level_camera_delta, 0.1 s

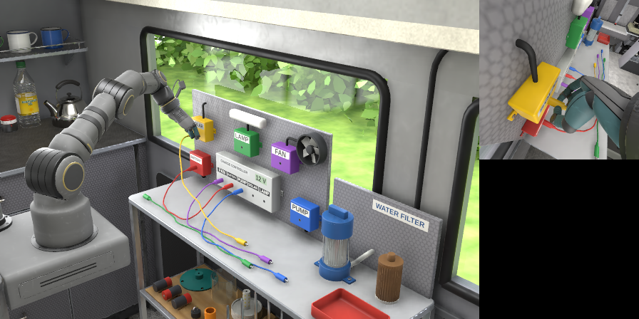R -154 570 1650, 23 85 47, 57 27 -77, 1, tips 12 29 89, 15 49 92, 6 37 52. Base. Camera 747, 0 37 93, 100 1 0

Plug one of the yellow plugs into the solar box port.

R507499505501500500499t506521486i506478483m500500500 B500500500
